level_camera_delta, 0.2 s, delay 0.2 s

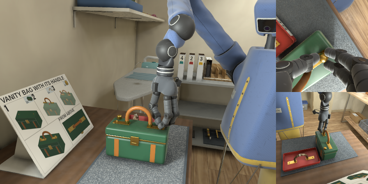R 103 333 791, 0 100 -1, 58 -1 -82, 8, tips 0 -16 176, 15 14 177, -15 15 178. Camera 496, 1 27 96, 100 -5 0

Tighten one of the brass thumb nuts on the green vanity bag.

R502500500500576499492t500510496i500495498m500492497
